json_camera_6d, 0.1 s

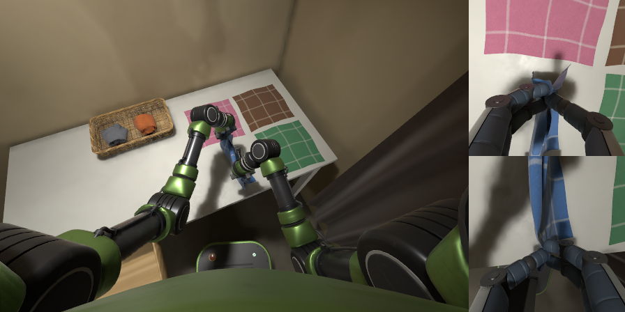R 34 79 867, 0 32 95, 92 -37 13, 0, tips 0 -7 142, 12 5 145, -12 5 145. L -40 -96 946, 0 32 95, 92 -37 12, 0, tips 0 6 143, 12 -6 145, -12 -6 145. Base. Head -3 62. Camera 1724, 0 -47 -88
{"right": {"position": [0.034, 0.079, 0.867], "rotation": [-0.387, -0.875, 0.291, 0.922, -0.366, 0.125], "gripper": 0.000, "thumb": [0.000, -0.007, 0.142], "index": [0.012, 0.005, 0.145], "middle": [-0.012, 0.005, 0.145]}, "left": {"position": [-0.040, -0.096, 0.946], "rotation": [-0.386, -0.876, 0.290, 0.923, -0.365, 0.124], "gripper": 0.000, "thumb": [0.000, 0.006, 0.143], "index": [0.012, -0.006, 0.145], "middle": [-0.012, -0.006, 0.145]}, "base": [0.000, 0.000, 0.000], "head": [-0.052, 1.082]}

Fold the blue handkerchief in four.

{"right": {"position": [0.012, 0.087, 0.864], "rotation": [-0.388, -0.872, 0.298, 0.920, -0.351, 0.173], "gripper": 0.000, "thumb": [0.000, 0.002, 0.138], "index": [0.012, -0.002, 0.142], "middle": [-0.012, -0.003, 0.142]}, "left": {"position": [-0.058, -0.089, 0.943], "rotation": [-0.387, -0.873, 0.297, 0.921, -0.350, 0.172], "gripper": 0.000, "thumb": [0.000, -0.003, 0.138], "index": [0.012, 0.002, 0.141], "middle": [-0.012, 0.002, 0.141]}, "base": [0.000, 0.000, 0.000], "head": [-0.053, 1.082]}
